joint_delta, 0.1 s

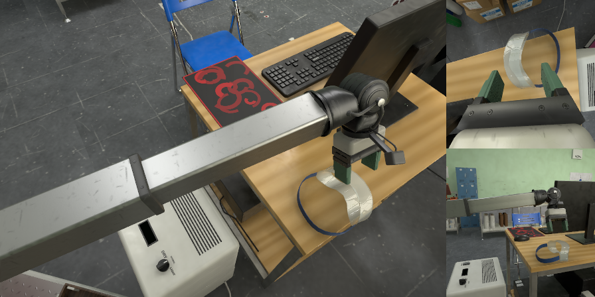R joints -36 97 307 309 -27 -94 -97, 920 614 141, 29 -34 -89, -76 -64 0, 70. Camera 688 245 692, -11 54 -84, 97 23 1

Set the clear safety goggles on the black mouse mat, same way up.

R501498504504510495507500
